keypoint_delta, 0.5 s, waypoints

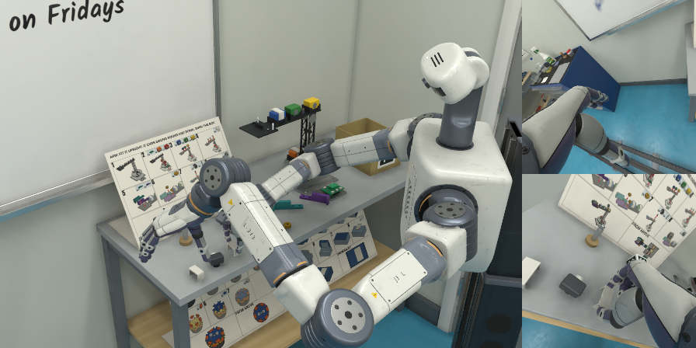R -68 995 1377, 0 100 0, -55 0 84, 22, tips 15 21 124, 15 72 125, 6 43 67, -9 40 60, -21 39 54. L -159 708 948, 0 100 0, 99 0 -16, 96, tips 15 12 123, 21 -106 124, 4 -106 125, -13 -107 122, -28 -104 102. Base. Camera 1039, 1 48 87, 100 -1 0

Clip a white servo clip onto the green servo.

R548425578488500511500500483t500512498i501488498m500501496r499502497l500501498 L500500500 B500500500
